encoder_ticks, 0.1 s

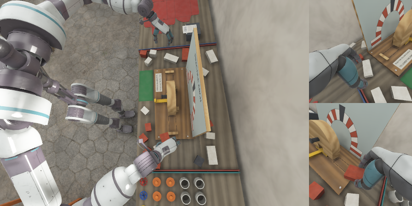R joints 27 64 -30 116 -119 54 -156, 578 -303 157, -6 19 -98, 96 30 0, 49, tips 22 22 153, 29 91 155, 5 91 155. L joints 19 72 -22 108 77 -47 7, 579 418 159, -6 -20 -98, -96 29 0, 74, tips 21 -11 153, 30 -105 155, 6 -105 154. Torso joints 563. Base. Camera 604 -329 1024, -10 30 -95, 99 -2 -11
2353,2776,1702,3363,689,2658,270,49,22,22,153,29,91,155,5,91,155,2261,2862,1798,3272,2921,1509,2132,74,21,-11,153,30,-105,155,6,-105,154,563,0,0,2048

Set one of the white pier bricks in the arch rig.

2360,2768,1698,3354,691,2664,265,34,24,41,150,30,79,152,6,85,153,2271,2851,1793,3262,2920,1500,2127,74,21,-11,153,30,-104,155,6,-105,154,563,9,0,2048
